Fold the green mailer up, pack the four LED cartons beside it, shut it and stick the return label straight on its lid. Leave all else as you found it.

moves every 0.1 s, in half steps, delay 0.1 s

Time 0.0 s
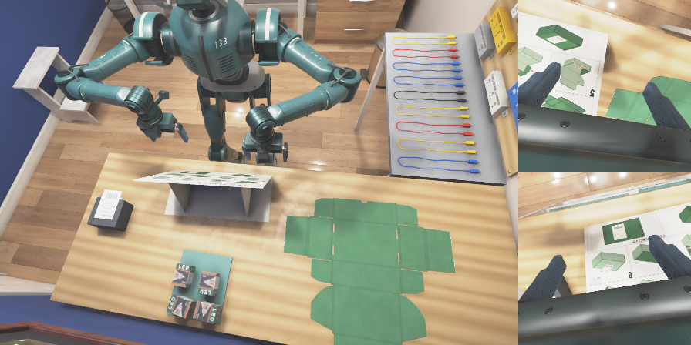C565 R395700375500600499599500489110e328657408 L480707355500600501599500489110e541668395

hold
E510500
E534500
E568500
E599500
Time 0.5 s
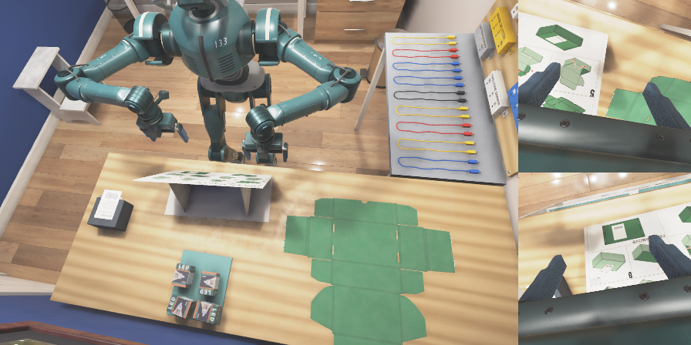C565 R395700375500600499599500488110e328657408 L480707355500600501599500489110e541668395

E620500
E624500
E612500
E583500
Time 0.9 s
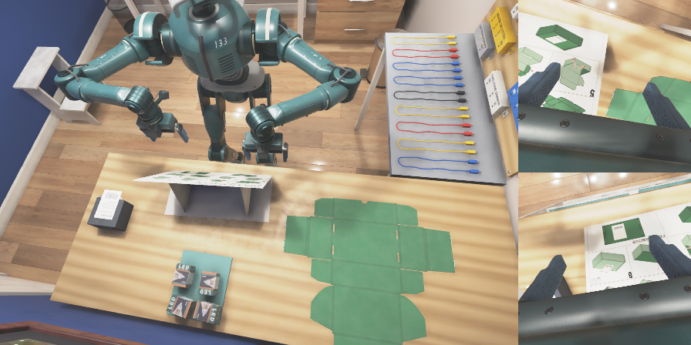C565 R395700375500600499599500488110e328657408 L480707355500600501599500489110e541668395

hold
hold
hold
hold
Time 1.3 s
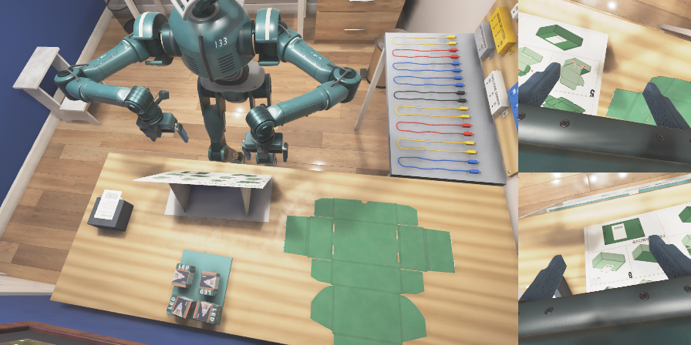C565 R395700375500600499599500488110e328657408 L480707355500600501599500489110e541668395

hold
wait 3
B500502501
B501505503
B501509504
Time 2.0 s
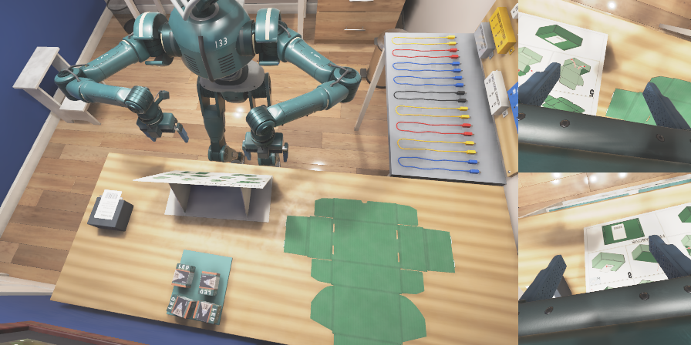C565 R396700375500600499599500489110e328657408 L481707355501600501599500489110e541668395

B502512506
B502515507
B502518509
B502521510
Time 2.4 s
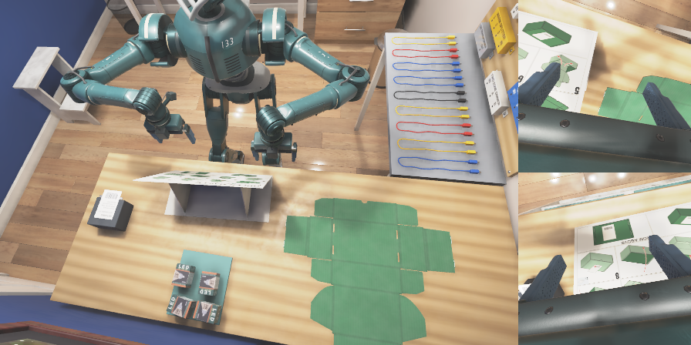C565 R403700373500600499600500491110e334657405 L488707355501600501600500491110e547668395

B503524512
B503526513
B503528514
B504530515
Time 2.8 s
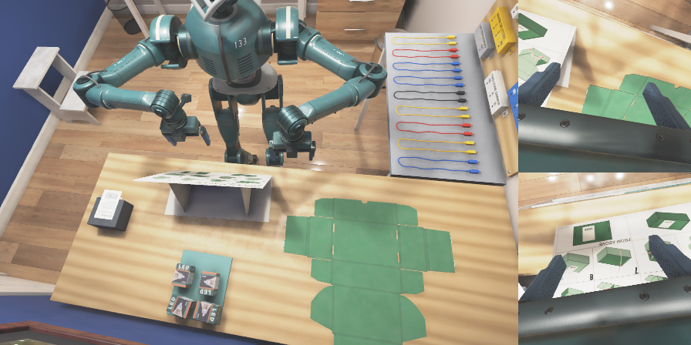C565 R417700370500600499600500494110e346657399 L503707355500600501600500495110e560668397

B504532516
B504534517
B504536518
B504537518
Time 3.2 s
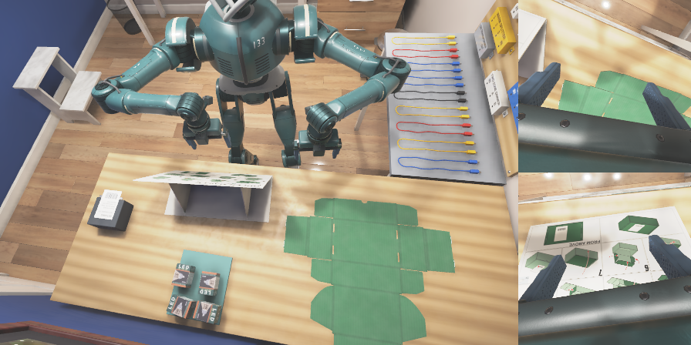C565 R436700366500600499600500499110e363657392 L522707355500600501600500500110e577668400

B504538519
B505539519
B505540520
B505540520
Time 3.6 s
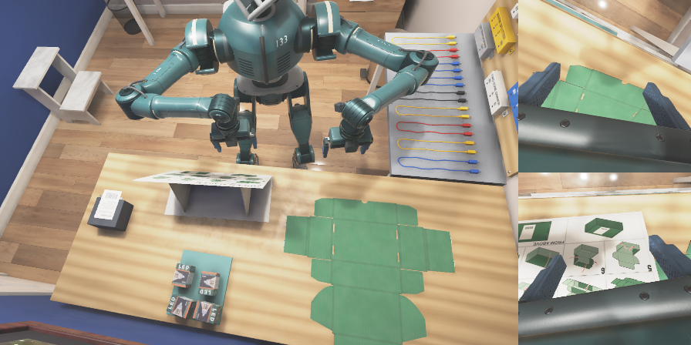C565 R459700362500600499600500505110e384657385 L545707357500600501600500505110e597668405

B504540520
B504539519
B504539519
B505539519
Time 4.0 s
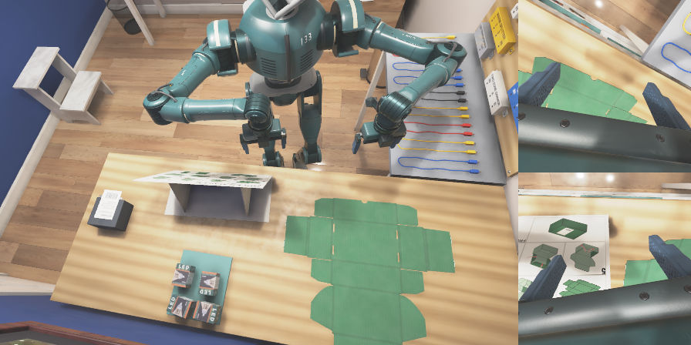C565 R482700360500600499599500511110e406657378 L569707360500600501599500511110e618668411

B505538519
B504536518
B504535517
B504533516
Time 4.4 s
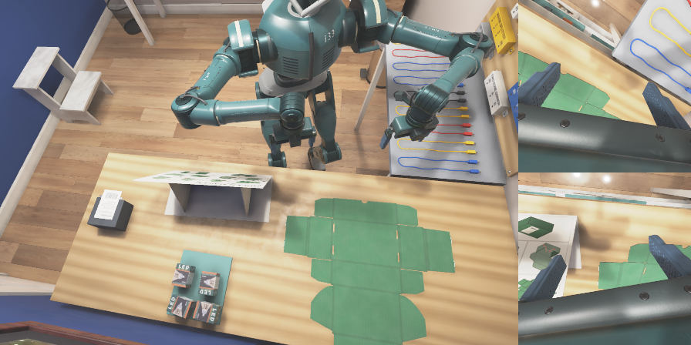C565 R504700360500600499599500516110e428657373 L591707364500600501599500517110e637668418

B504531516
B503529515
B503527513
B503524512
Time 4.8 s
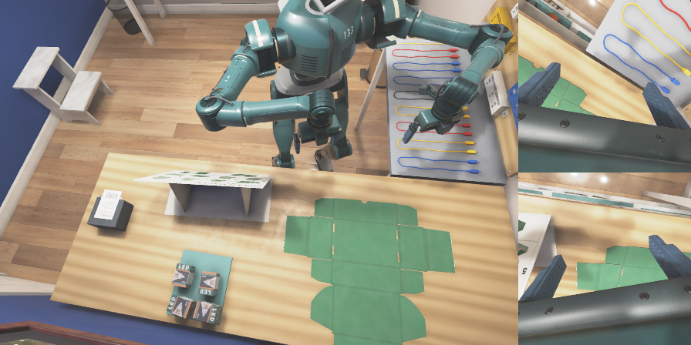C565 R522700360500600499598500521110e446657370 L609707368500600501598500521110e653668424

B503522511
B502519509
B502516508
B502513506
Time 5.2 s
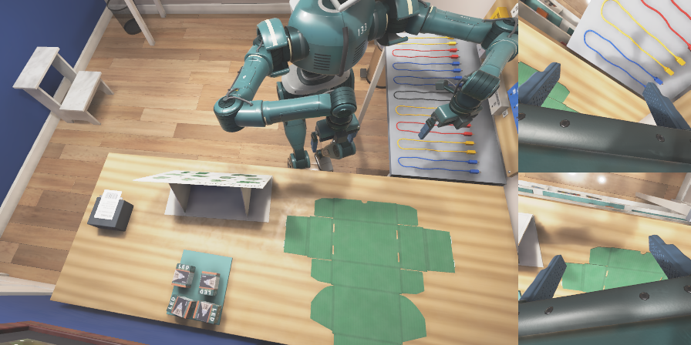C565 R535700361500600499597500524110e459657368 L621707372500600501597500524110e664668429

B502510505
B501507503
hold
hold
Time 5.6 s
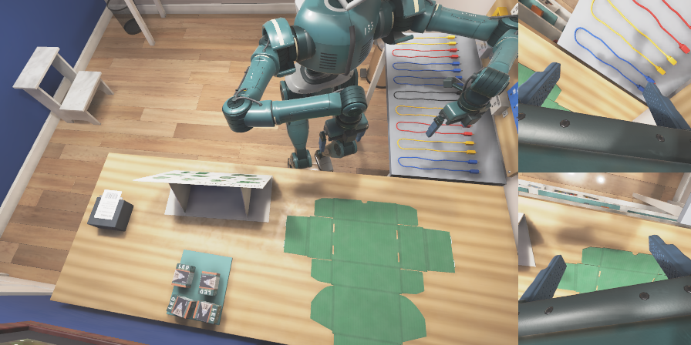C565 R540700361500600499597500525110e465657367 L626707373500600501597500526110e669668432

hold
hold
hold
E499500
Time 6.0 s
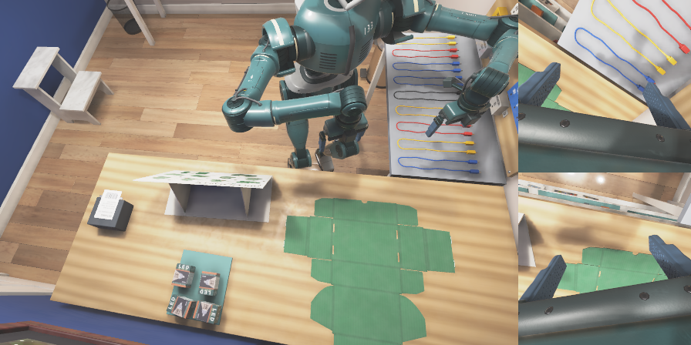C565 R540700361500600499597500525110e465657367 L626707373500600501597500526110e669668432

E484501
E457501
E423502
E391503
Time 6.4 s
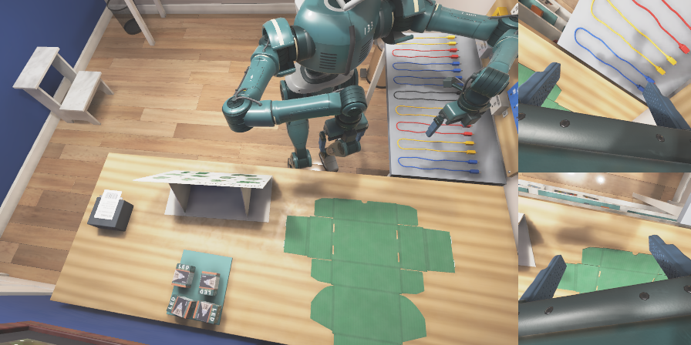C565 R540700361500600499597500525110e465657367 L626707373500600501597500526110e669668432

E369505
E359505
E363505
E380504
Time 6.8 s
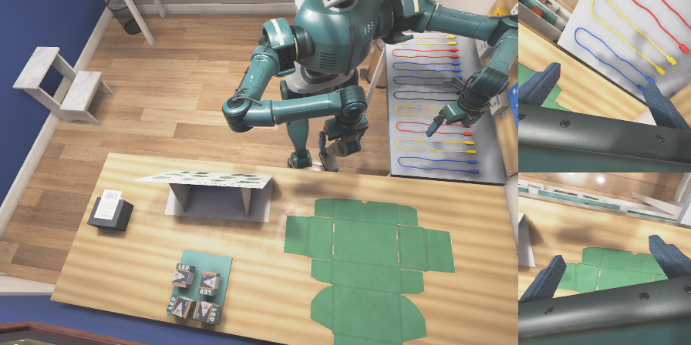C565 R540700361500600499597500525110e465657367 L626707373500600501597500526110e669668432

E409503
E445502
hold
hold
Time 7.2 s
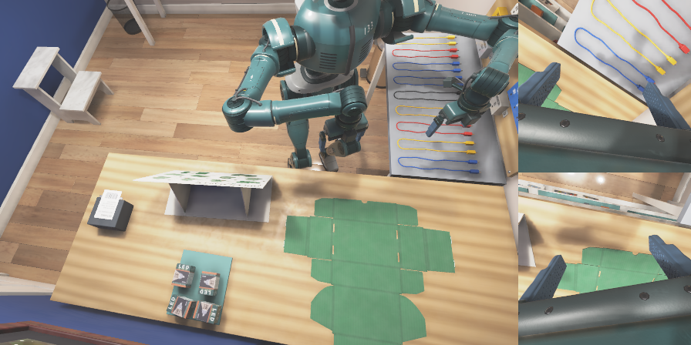C565 R540700361500600499597500525110e465657367 L626707373500600501597500526110e669668432

hold
hold
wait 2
R504516458500532490460 L476514463492506504460
R510534418503562478460 L453528426484510507460
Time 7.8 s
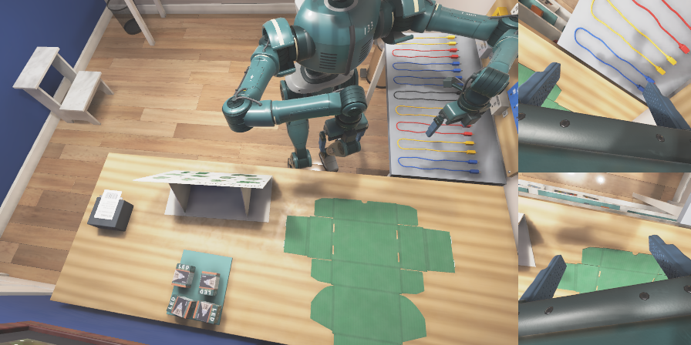C565 R540700361500600499597500525110e465657367 L626707373500600501597500526110e669668432

R508542398505574472460 L442536409480512509460
R508540398503576472460 L442536409480512509460
R510538400503578474460 L442534411480512509460
R510540398503578474460 L442536409478512509460
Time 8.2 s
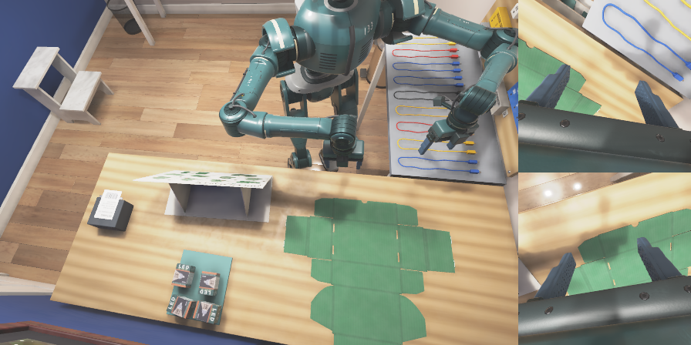C565 R541708342518598498595482475078e461664368 L615714356494599488598508517082e662672422

R510542396501578474460 L442536409478512509460
R510540398501576474460 L442534409478512509460
R510540400501576472460e512520495 L442534409478512509460
R510540398501576472460e520520493 L442536409478512509460
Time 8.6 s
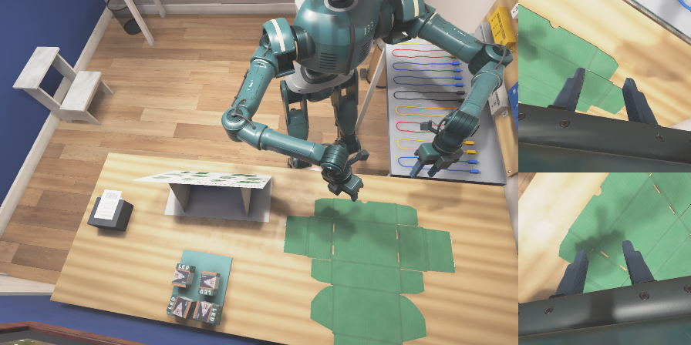C565 R543717320531594486562468428042e462671367 L603721337486596474598516506046e653677412

R510538398503576472467 L444536409478512509463
R510538398503578472500 L444534410478512509500
R510540396501578474500 L442534409478512509500
R510538404501572476500 L448532416480510507500
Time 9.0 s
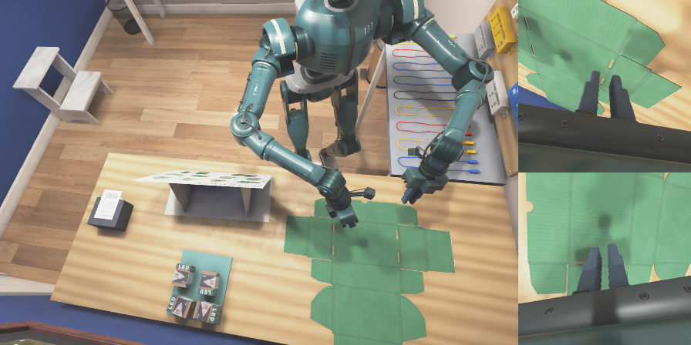C565 R545725299537588469507464407006e468676365 L590729317477589462597523494010e641683403

R506524442501546484500 L468520449486506505500
R503506480 L489506481
hold
hold
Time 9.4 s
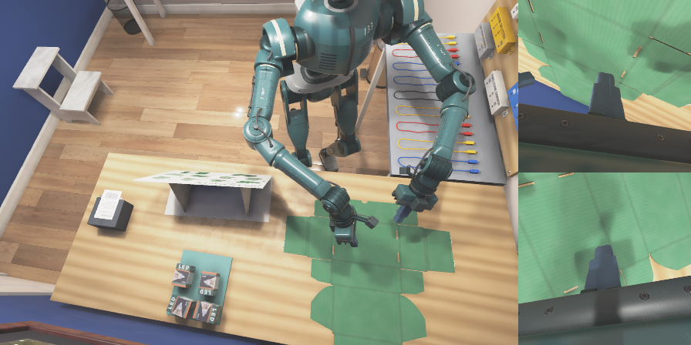C565 R546730286534584457472466410000e475679364 L583733306471584455596526487000e631687399

R510544492 L496544496
R519586487 L494584494
R523602485 L492596492
R519588487 L492580494
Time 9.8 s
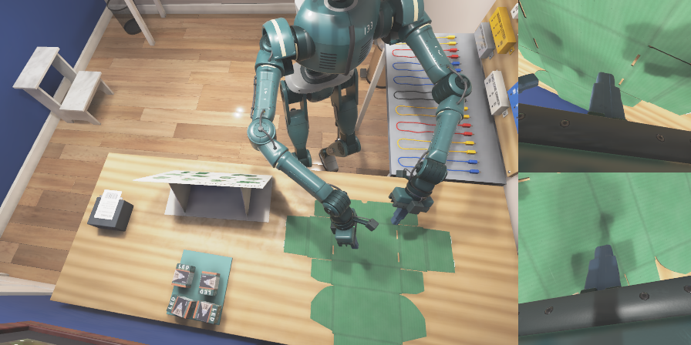C565 R548739285534584457472466410000e479684364 L582742305471584454596526487000e628691399

R512570495 L494562498498500500500
R506550498 L496546498496500500500
R502526500 L498524500
L500508500
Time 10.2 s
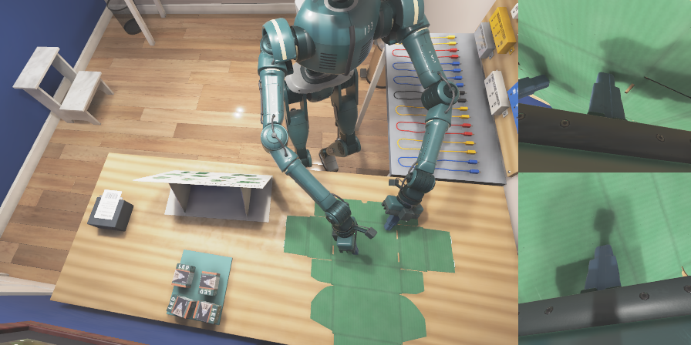C565 R551755283534584457472466410000e487691365 L581756304471584453596526486000e623697399

hold
hold
R497508522506498500500 L497506522504500500500
R496508544510496498500 L494506544508500498500
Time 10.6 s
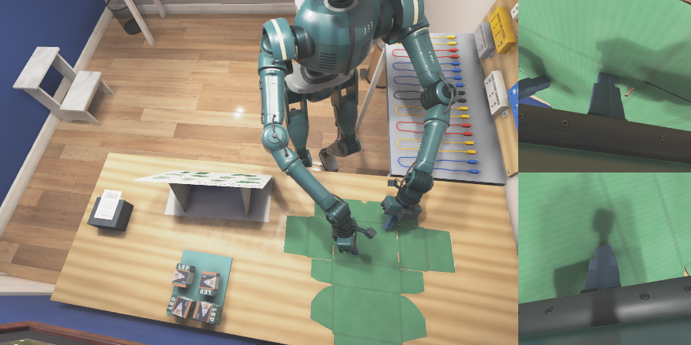C565 R551755283534583457472465411000e488692365 L581757304471583453596525486000e623697399

R494510556514494499500 L494508556510500498500
R494510558516494501500 L494508556512502499500
R492510558516492501500 L494508554512502499500
R492510558516492501500 L492508556512502501500
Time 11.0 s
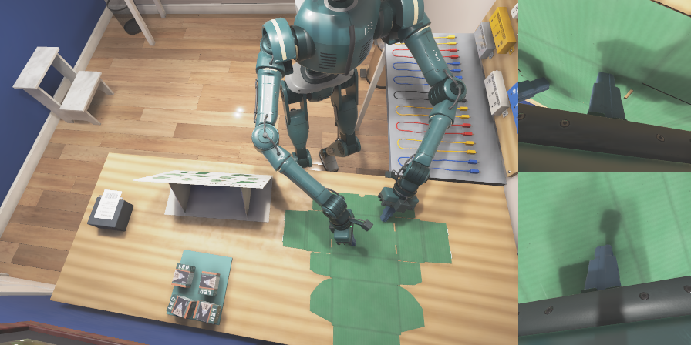C565 R550755292536586463474472408000e479691365 L580756314472586457596525487000e631697402

R492510558514494501500 L492508556510502500500
R494510558514494501500 L494508556510502498500
R494510558516492501500 L492508556512502499500
R492510558516492499500 L492508556512500499500
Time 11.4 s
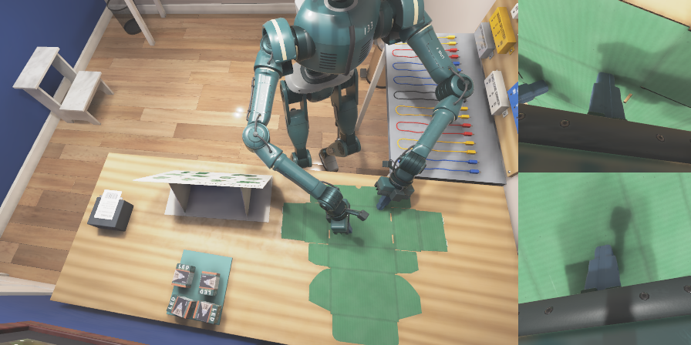C565 R549755303538588473478480405000e472691367 L578757325472588463596525487000e638697406

R492510558514494499500 L494508556510500498500
R494510558514494501500 L494510556510502498500
R494510558516492501500 L494510556510502500500
R494510558514492501500 L492510558512502501500
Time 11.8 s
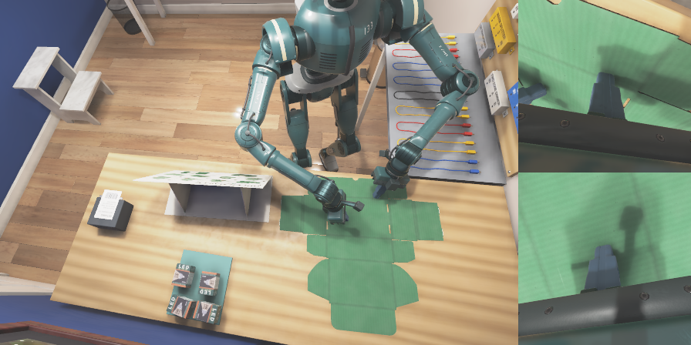C565 R547756314540590482482489402000e466691368 L577757336472591468596525489000e642697408

R494508558514494501500 L492510558512502499500
R494510554514494501500 L492510554512502499500
R494508538510496500500 L494510536
R497508518506498500500
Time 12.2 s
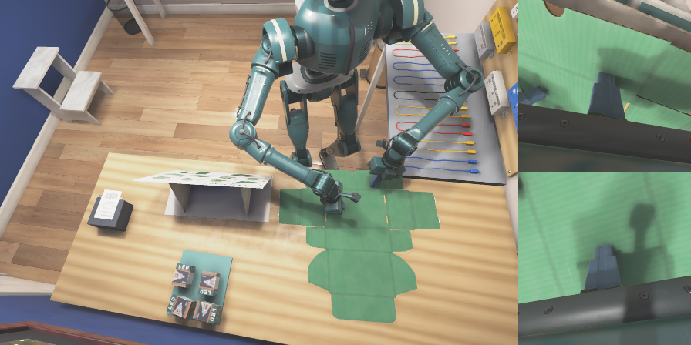C565 R546756325541591492487497401000e462691370 L575757347472593474596526489000e646697411

hold
hold
R500488496 L497474514
R503470486 L495444526500498502500
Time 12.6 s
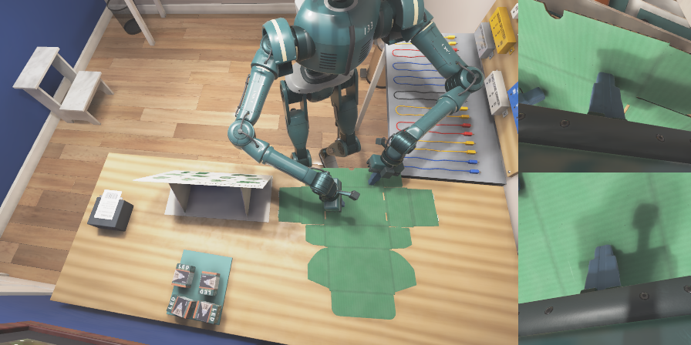C565 R546756326542591494487499401000e461691370 L575757349472593475596526489000e646697411

R507478468 L492430546486490509500
R512506460 L487442568475484519500
R509528472 L481478577477486519500
R504534490 L475514573485490515500
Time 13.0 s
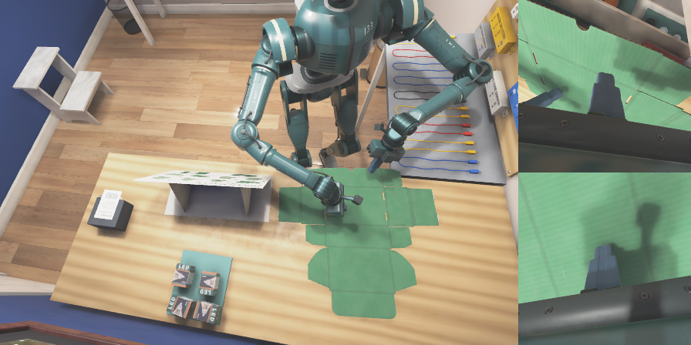C565 R547753321541591495488500401000e465690369 L573745359468588465595531493000e654695418

R500526498 L476546557494496508500
L480566537
L489576516500500500500
L494572500
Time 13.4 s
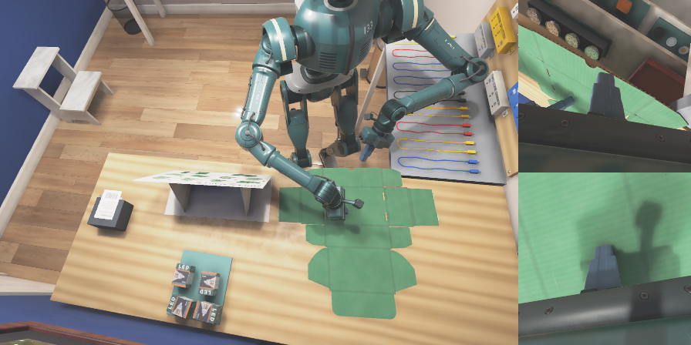C565 R548756320542591495488500401000e467692369 L568752371464583458593537494000e656703425

L497544476
L498512456
L498480452
L498462460
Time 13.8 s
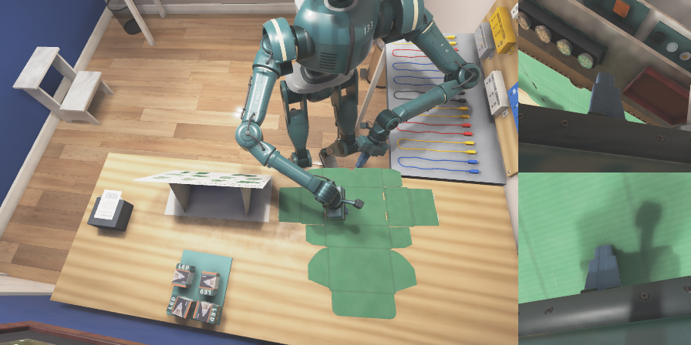C565 R548756320542591495488500401000e467692369 L567762368464583458593537494000e653707424

L496450456
L494446452
L494444448
R502518510 L494448446
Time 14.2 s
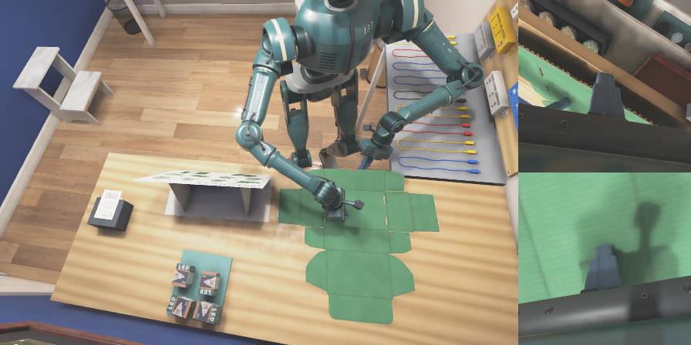C565 R548756318542591493487498401000e467692368 L567753360464584458593537495000e652702419

L495462440
L495474438
L497488436
L497500434
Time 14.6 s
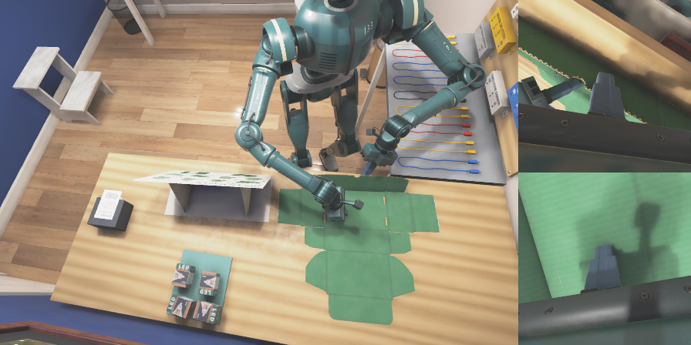C565 R548756318542591493487498401000e467692368 L566745349464583458593537494000e648697413

L497510440
L498514458
L503502518
L509490576
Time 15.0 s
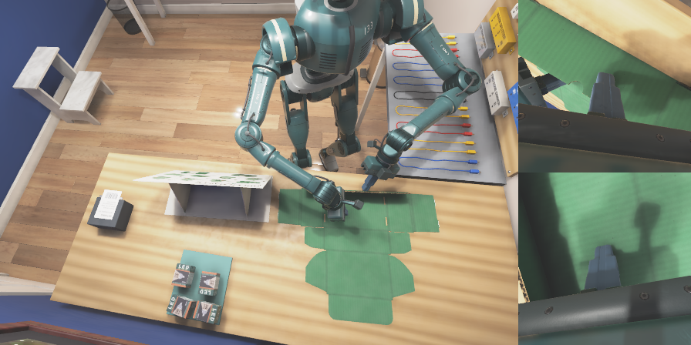C565 R548756318542590493487498401000e467692368 L565746338464583458593537494000e643696409

L518506597504500504500
L530526585512500511500
L560528549529500525500e553518566
L589514514544500538500e547518566
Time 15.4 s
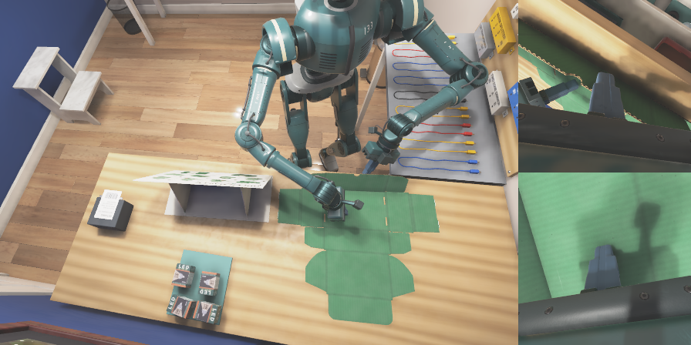C565 R548756318542591493487498401000e467692369 L569747355461583460591540496000e653698418

L604504496550500546500e532512549
L598500494546502544500
L560498497529502529500
hold
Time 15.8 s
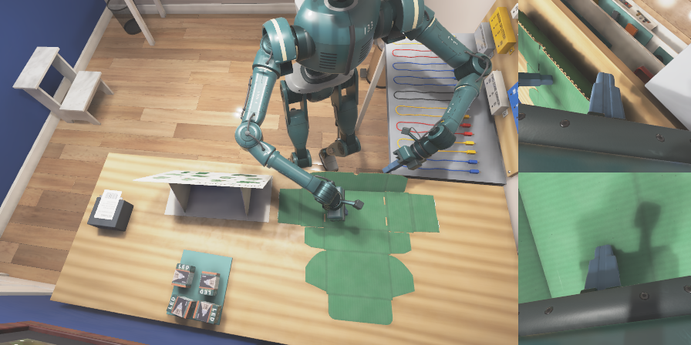C565 R548756319542591493487498401000e467692369 L589749356437577487576564514000e660701428

L498500500502500502500
hold
L502502496502500500500
L515516481510502496500
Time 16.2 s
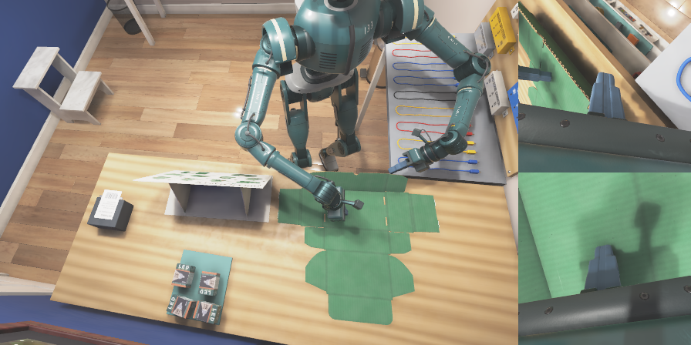C565 R548756319542591493487498401000e467692369 L592748356433574491572567517000e660701429

L528528465520502495500
L534534457526502493500
L534534455524502493500
L520512447516502497500
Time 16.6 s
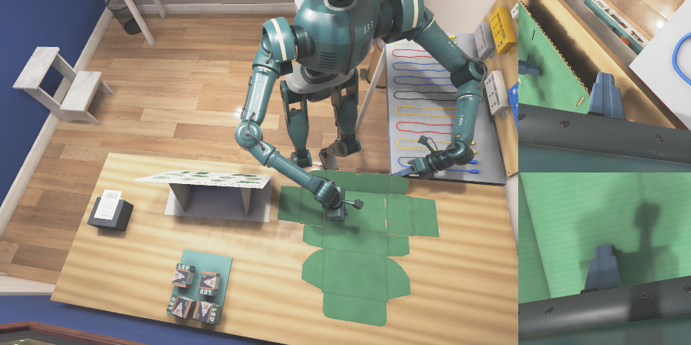C565 R547756319542591493487498401000e467692369 L597752351435576501574563524000e654701421

L505480440506500498500
L487464441
L468466449
L450472460
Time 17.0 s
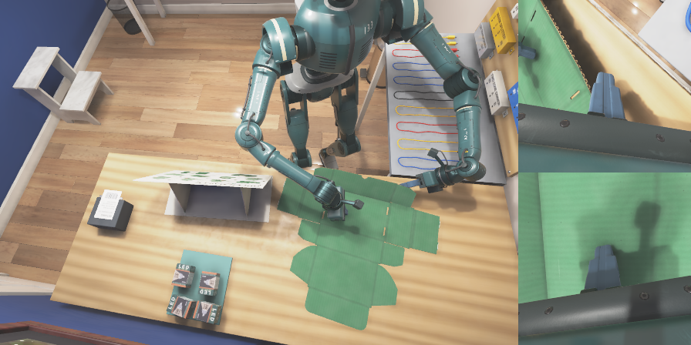C565 R548756319542591493487498401000e467692369 L599749340436577507575560527000e643697409

L435478475500500498500
L430488491499500488500
L428498507497500480500
L433512521497500478500
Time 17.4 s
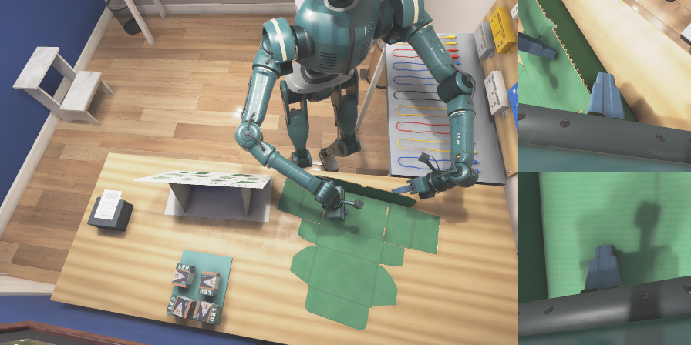C565 R548756319542591493487499401000e467692369 L587744335439579507577557527000e636694403

L443522530497500480500
L460528534499500488500
L477524529500500496540
L490480490500500500540
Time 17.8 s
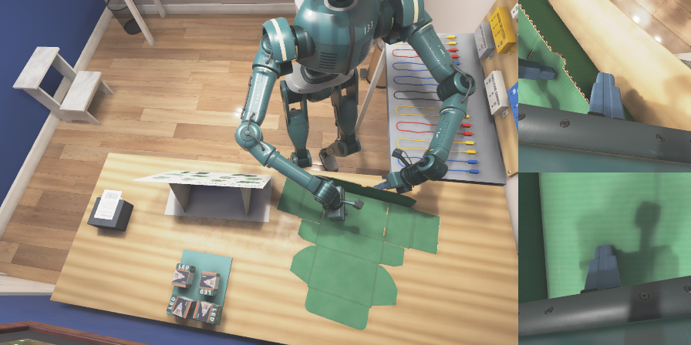C565 R548756319542591493487499401000e467692369 L575748341451587505585546526000e636694404

L496434452502498500540
L494414444504492496540
L494420458506482492540
L493438486515466485540
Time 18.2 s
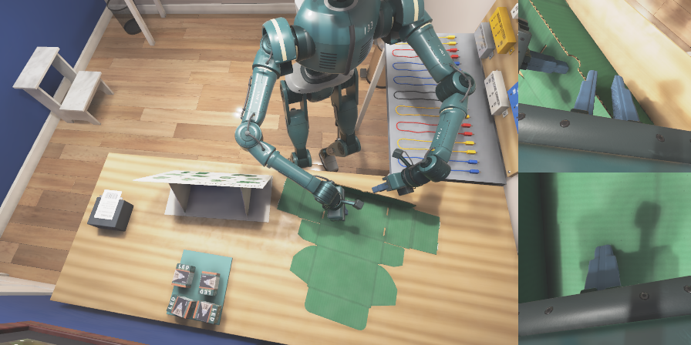C565 R548756319542591493487499401000e467692369 L574738335452588505585544529026e631688399

L492452508519452479540
L489468520521448477540
L489480522521444479540
L485498525519442481540
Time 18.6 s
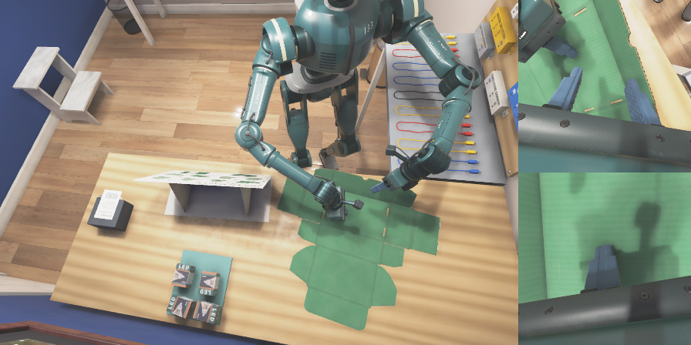C565 R548756319542591493487499401000e467692369 L572727335463593503576528559062e630679397

L485514527515442483539
L485522527515440487500
L483522527515440487500
L483522529515440487500
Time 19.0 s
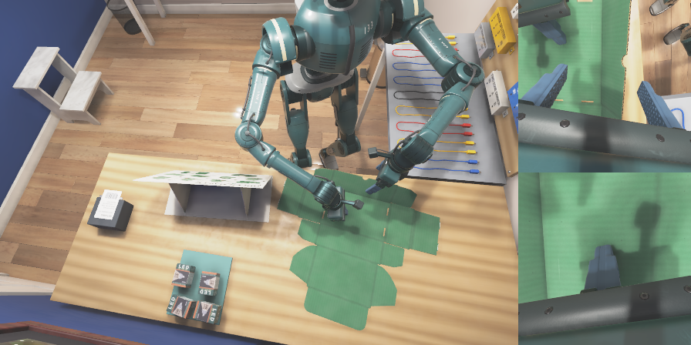C565 R548756319542591493487499401000e467692369 L568728340475597501546511588098e630677397

L483520527515444487500
L491514516510464490500
hold
L500502500
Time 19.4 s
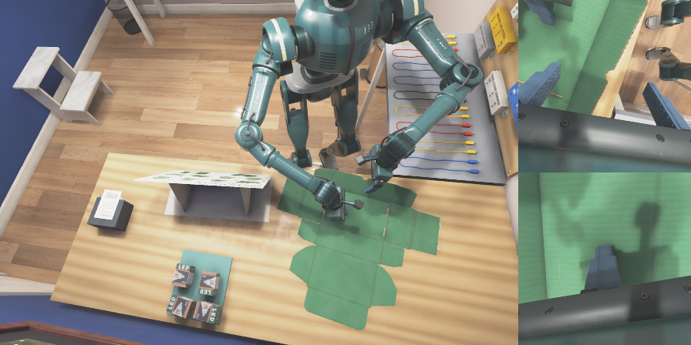C565 R548756319542591493487499401000e467692369 L565732346483599502510499599110e628676396

L500500500
L502500498500494502460
L516494497498456500460
L532488497498416500460
